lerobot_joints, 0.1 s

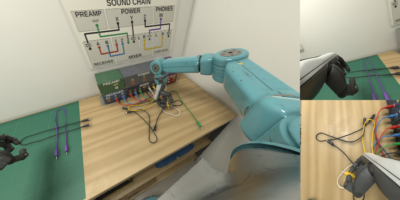R joints 95 49 -105 77 99 -89 -9, 438 -361 51, -72 -36 -60, 43 45 -78, 0, tips 17 36 106, 19 56 108, 7 45 63. L joints 31 54 -31 130 17 -69 78, 525 242 119, 38 -28 -88, -90 -32 -29, 12, tips 17 -28 107, 17 -66 108, 6 -44 74. Torso joints 273. Base. Head -33 45. Camera 150 -44 510, 59 -39 -71, -55 -84 0
{"right_j1.pos": 95.1, "right_j2.pos": 49.0, "right_j3.pos": -104.5, "right_j4.pos": 76.6, "right_j5.pos": 99.5, "right_j6.pos": -89.4, "right_j7.pos": -8.8, "right_grip.pos": 0, "right_thumb_x.pos": 17.4, "right_thumb_y.pos": 35.5, "right_thumb_z.pos": 106.0, "right_index_x.pos": 18.5, "right_index_y.pos": 56.5, "right_index_z.pos": 107.6, "right_middle_x.pos": 6.6, "right_middle_y.pos": 45.2, "right_middle_z.pos": 62.7, "left_j1.pos": 30.7, "left_j2.pos": 53.8, "left_j3.pos": -31.1, "left_j4.pos": 130.3, "left_j5.pos": 16.8, "left_j6.pos": -68.8, "left_j7.pos": 77.8, "left_grip.pos": 12, "left_thumb_x.pos": 17.5, "left_thumb_y.pos": -28.1, "left_thumb_z.pos": 106.7, "left_index_x.pos": 17.5, "left_index_y.pos": -66.2, "left_index_z.pos": 107.8, "left_middle_x.pos": 6.0, "left_middle_y.pos": -43.6, "left_middle_z.pos": 73.8, "t1.pos": 272.9, "forward.pos": 0.0, "left.pos": 0.0, "turn_left.pos": 0.0, "pan.pos": -33.1, "tilt.pos": 45.0}

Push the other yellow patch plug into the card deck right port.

{"right_j1.pos": 97.5, "right_j2.pos": 50.8, "right_j3.pos": -107.2, "right_j4.pos": 77.4, "right_j5.pos": 97.8, "right_j6.pos": -86.2, "right_j7.pos": 1.8, "right_grip.pos": 0, "right_thumb_x.pos": 19.1, "right_thumb_y.pos": 47.8, "right_thumb_z.pos": 99.7, "right_index_x.pos": 21.5, "right_index_y.pos": 43.7, "right_index_z.pos": 98.9, "right_middle_x.pos": 6.6, "right_middle_y.pos": 45.4, "right_middle_z.pos": 62.7, "left_j1.pos": 30.7, "left_j2.pos": 53.8, "left_j3.pos": -31.1, "left_j4.pos": 130.3, "left_j5.pos": 16.8, "left_j6.pos": -68.9, "left_j7.pos": 77.8, "left_grip.pos": 12, "left_thumb_x.pos": 16.7, "left_thumb_y.pos": -28.0, "left_thumb_z.pos": 106.7, "left_index_x.pos": 17.1, "left_index_y.pos": -66.4, "left_index_z.pos": 107.6, "left_middle_x.pos": 5.7, "left_middle_y.pos": -43.9, "left_middle_z.pos": 73.8, "t1.pos": 272.9, "forward.pos": 0.0, "left.pos": 0.0, "turn_left.pos": 0.0, "pan.pos": -33.2, "tilt.pos": 45.0}
